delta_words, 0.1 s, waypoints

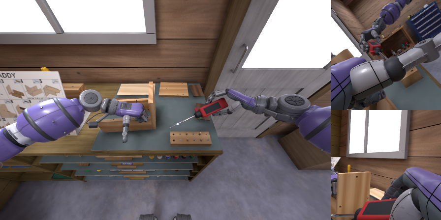R 190 333 302, -72 69 2, -45 -49 75, 36, tips 16 20 124, 21 71 125, 4 71 125, -12 70 122. L -90 415 282, 40 91 3, -91 41 -7, 3, tips 123 -19 41, 19 -34 73, 5 -41 64, -10 -38 59. Base. Head 0 49. Camera 501, 0 75 66, 100 0 0

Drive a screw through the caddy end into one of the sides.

R right 1 down 26 away 6 tipnear 5 cw 5 tipleft 5 close 14t502537487i500479493m501489496r501494499 L right 0 open 1t501500500i501498497m500500500r500500500 B500500500 E499499
